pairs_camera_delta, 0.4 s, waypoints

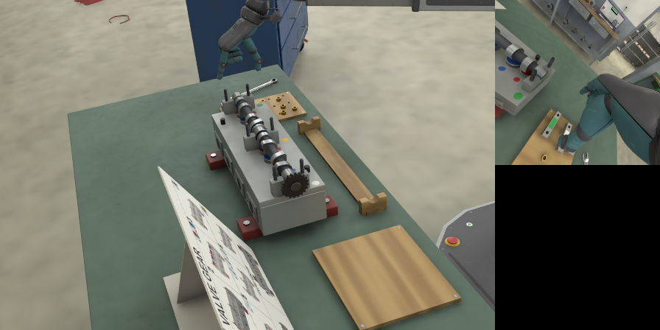R -24 -250 1666, 12 83 54, -94 27 -21, 60, tips 15 -7 122, 15 100 119, 6 36 87, -9 32 79, -18 32 71. Base. Camera 850, -12 -83 -55

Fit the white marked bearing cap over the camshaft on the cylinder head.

position x=+2 y=+52 z=+111 rotation rx=+0.6 ry=-1.3 rz=-0.4 grip=+1 thumb thumb_x=+0 thumb_y=+0 thumb_z=+0 index index_x=+0 index_y=+0 index_z=+0 middle middle_x=+0 middle_y=+0 middle_z=+0 ring ring_x=+0 ring_y=+0 ring_z=-1 little little_x=+0 little_y=+0 little_z=+1 | base forward=+0 left=+0 turn_left=+0.0
